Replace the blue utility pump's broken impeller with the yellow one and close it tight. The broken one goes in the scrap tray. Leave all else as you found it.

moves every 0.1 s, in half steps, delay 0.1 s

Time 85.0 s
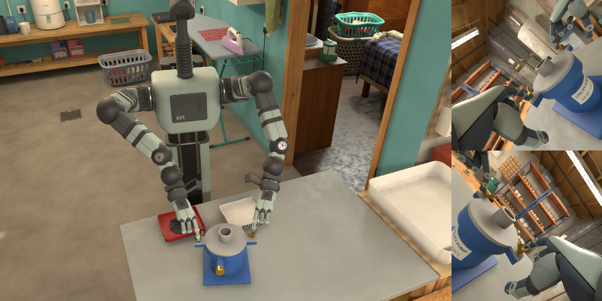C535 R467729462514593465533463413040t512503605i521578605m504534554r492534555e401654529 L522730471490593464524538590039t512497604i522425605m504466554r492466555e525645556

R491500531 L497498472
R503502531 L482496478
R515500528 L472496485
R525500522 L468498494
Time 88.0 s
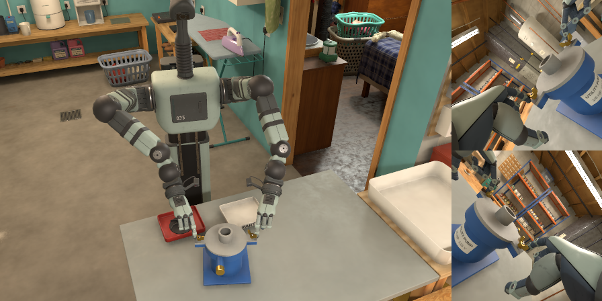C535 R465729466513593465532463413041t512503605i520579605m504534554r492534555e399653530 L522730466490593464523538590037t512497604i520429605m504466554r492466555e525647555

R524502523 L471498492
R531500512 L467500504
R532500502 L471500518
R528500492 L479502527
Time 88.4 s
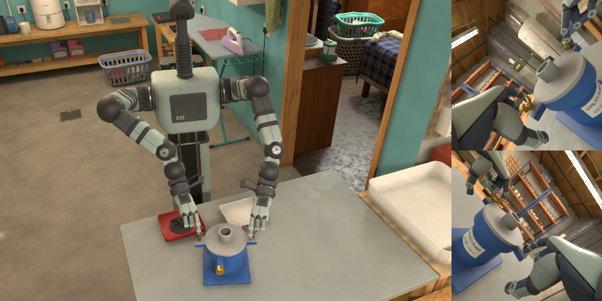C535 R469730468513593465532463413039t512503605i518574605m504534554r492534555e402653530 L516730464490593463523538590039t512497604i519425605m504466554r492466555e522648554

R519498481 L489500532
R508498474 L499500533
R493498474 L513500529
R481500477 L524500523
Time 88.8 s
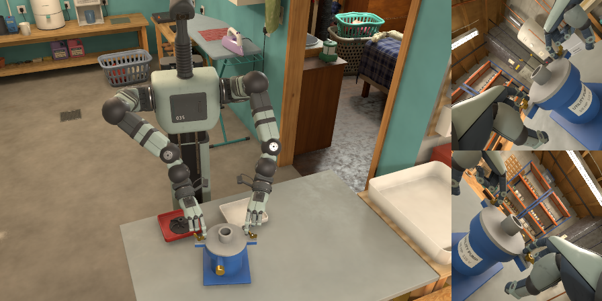C535 R472730464513593465533463413037t512503605i520572606m504534554r492534555e406655529 L515730470490593463523538590040t512497604i520422605m504466554r492466555e520644556

R472500485 L528500511
R468498494 L531500500
R466498507 L527500490
R470500516 L521500480
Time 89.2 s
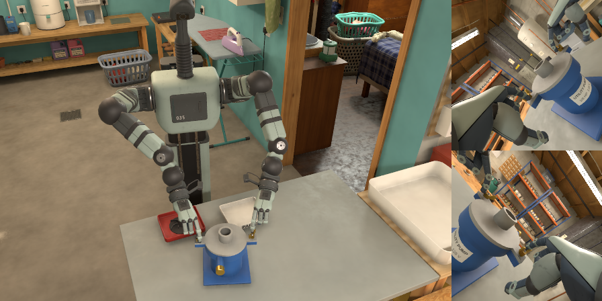C535 R468730461514593465533462413040t512503605i521576605m504534554r492534555e403655529 L521730471490593464524538590040t512497604i522423605m504466554r492466555e524644556

R478500525 L512498474
R488500531 L501498471
R501502532 L487498475
R513500529 L477498481
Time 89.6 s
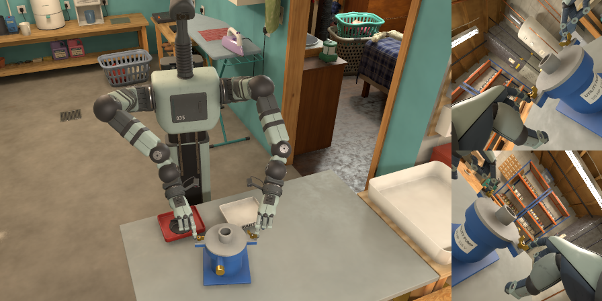C535 R465730466513593465533463413041t512503605i520580605m504534554r492534555e399653530 L522730466490593464524537590037t512497604i520428605m504466554r492466555e525648555

R524500523 L470498490
R530500514 L465496500
R530500503 L466496514
R528500492 L474498523
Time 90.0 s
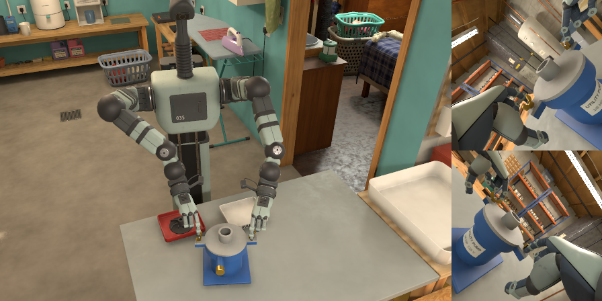C535 R469730468513593465532463413039t512503605i518575605m504534554r492534555e402652530 L517730464491593463523538590039t512497604i519425605m504466554r492466555e522648554

R519500486 L485500528
R509498480e509516495 L494500529
R501498478e501516494 L502500527
R493498481 L510498524
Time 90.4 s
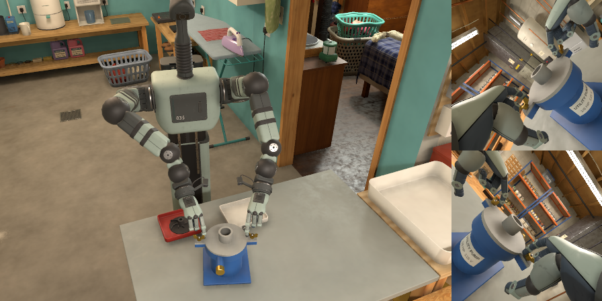C535 R472730465513593465533463413036t512503605i519568606m504534554r492534555e406654529 L515730469491593463523538590042t512497604i520419604m504466554r492466555e520645555

R490500483 L514500519
R485500483 L516500514
R483500487 L517500508
R481502488 L517500508
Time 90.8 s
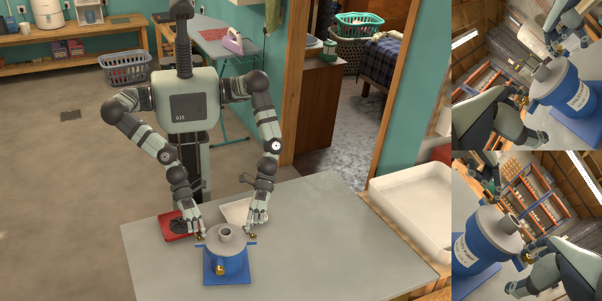C535 R472730463514593465534462414034t512503605i522566606m504534554r492534555e405655529 L517730471490593464524538590045t512497604i523414603m504466554r492466555e522644556

hold
hold
hold
R494500494 L502500503
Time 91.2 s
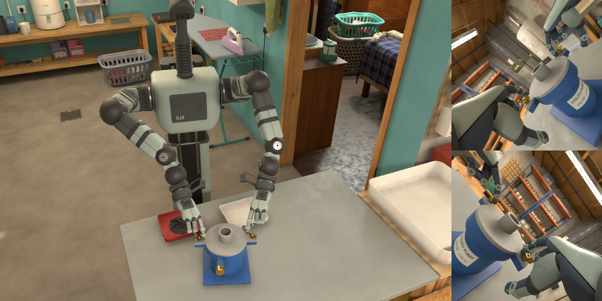C535 R471730463515593465535462414035t512503605i523566606m504534554r492534555e404655529 L517730471490593464524537590045t512497604i525412603m504466554r492466555e522644556

R501500502 L494500499
R504500507 L491498496
R505494511 L492494495
R502474508 L494476499
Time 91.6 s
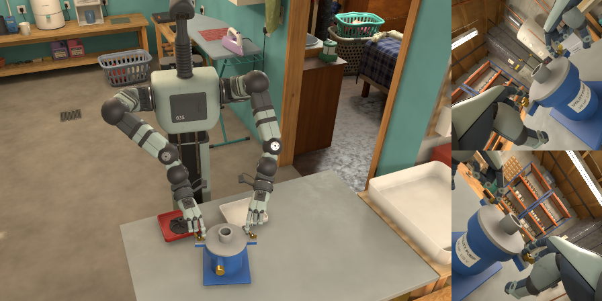C535 R472730463514593465534463414037t512503605i520570606m504534554r492534555e406655529 L516730470491593464524537590042t512497604i521419604m504466554r492466555e521644556

R496456505 L501458502
R476446503 L519446500
R461448501 L531450497
R471468499 L523470495
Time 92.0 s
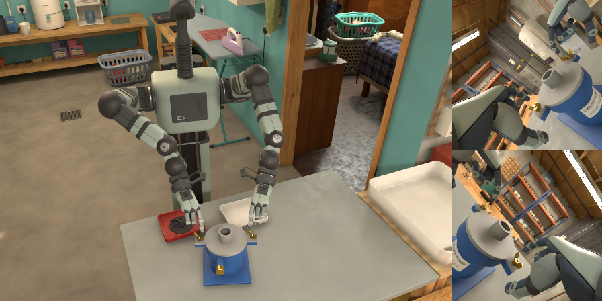C535 R469721464513593465533462413039t512503605i520575605m504534554r492534555e403650531 L518721469491593464523538590039t512497604i520424605m504466554r492466555e521640558

L508490498
hold
hold
hold
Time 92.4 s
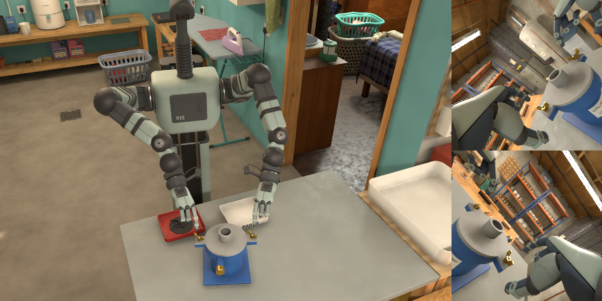C535 R467719463513593465533463413039t512503605i520575605m504534554r492534555e400648532 L520719468490593464523537590039t512497604i520424605m504466554r492466555e523639559

hold
R498496504 L500496504
hold
hold
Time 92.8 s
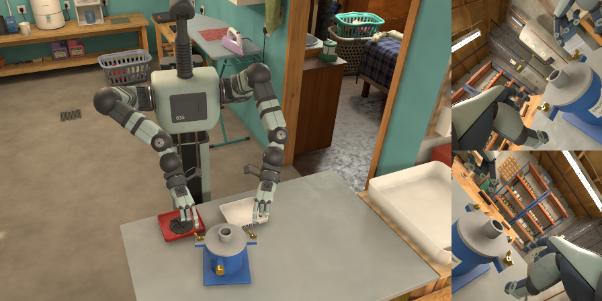C535 R467718464513593465533463413039t512503605i520575605m504534554r492534555e400647532 L520719469490593464523538590039t512497604i520424605m504466554r492466555e523638560

hold
R494492509497498499500m500506532 L501494509t500499500i500501500m500494531
R486484516493494497500t500497500i500504500m501545551 L504488518496498500500t500503500i500498500m501456551e494492506
R476470529490488495500t500493500i500507500m501547546 L507478534491494501500t500506500i500494500m501454546
R465460538489484493500t500490500i500510500m501543522 L508470544489492502500t500509500i500490500m501458522
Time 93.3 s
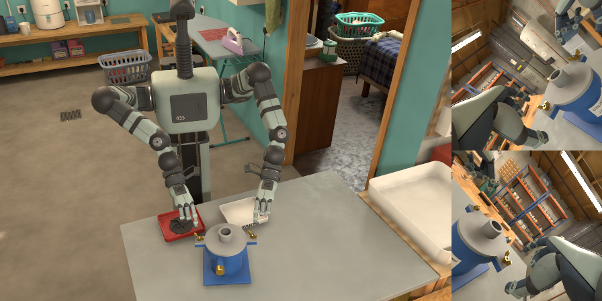C535 R466717465515592463534460415042t512503605i520576605m504538584r492534555e397646533 L521718470491592462523539589041t512497604i520425605m504462583r492466555e522637561

R457450548486480492500t500489498i500508499m500526502 L515464554488490503500t500510499i500489499m501474502
R454446552483476492500i500507499m500514500e399498534 L519460561485488502500t500508499i500492499m500485500
R458448550483478492500t500496499 L519458561483488503500
R462456542486482492500 L518462559485488502500
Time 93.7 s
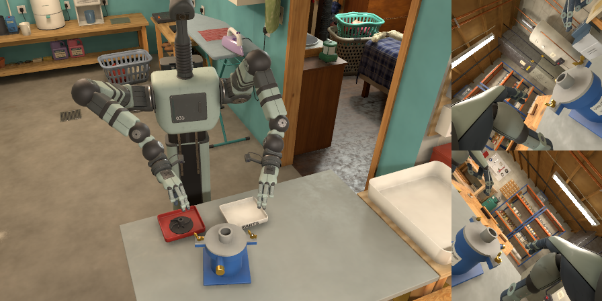C535 R458706474526586457543449425081t513491604i520586605m505586605r492534555e378643540 L525710481492588453515548587081t512508604i520412605m505414605r492466555e523628568

R476468529490486495500 L517466555487490501500
R487482517493490497500 L518470548488492503500
R495492508 L513478532492494502500
L508488521496496500500
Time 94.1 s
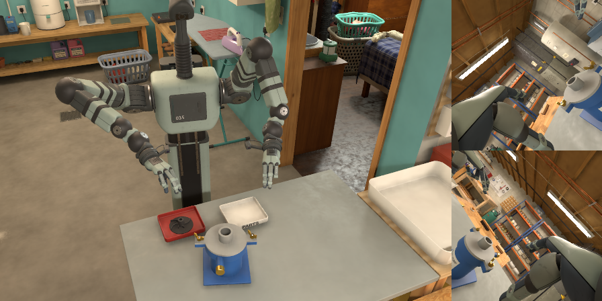C535 R452699481535581453548441435081t512489603i520588605m505589605r492534555e365645546 L528702492495582443508557582081t512510603i520411604m505411605r492466555e526622577

L504494510
R499498503
L499498503
hold
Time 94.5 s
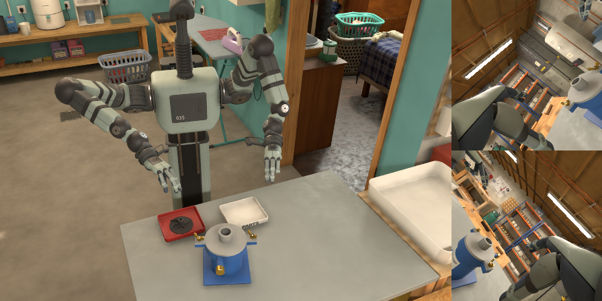C535 R452699481535581453549441435081t512489603i520588605m505589605r492534555e364645547 L529701494496581442506559581081t512510603i520411604m505411605r492466555e526620579

hold
hold
R501500502 L501502502
R500502500 L503502501
R500500500
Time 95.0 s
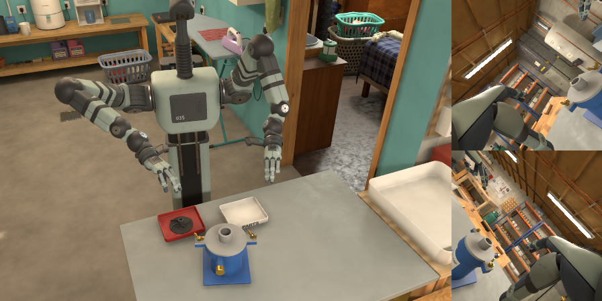C535 R452699481535581453549441435081t512489603i520588605m505589605r492534555e364645547 L530701494496581442506559581081t512510603i520411604m505411605r492466555e526620579

hold
hold
hold
hold
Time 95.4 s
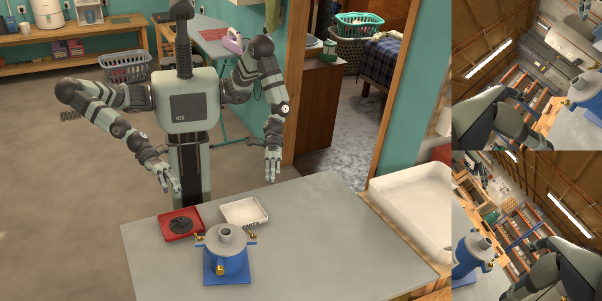C535 R452699481535581453549441435081t512489603i520588605m505589605r492534555e364645546 L530701494496581442506559581081t512510603i520411604m505411605r492466555e527621579

hold
hold
hold
hold
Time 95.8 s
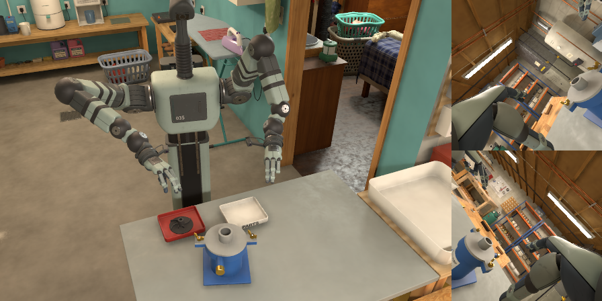C535 R452699481535581453549441435081t512489603i520588605m505589605r492534555e364645546 L530701494496581442506559581081t512510603i520411604m505411605r492466555e527621579

done
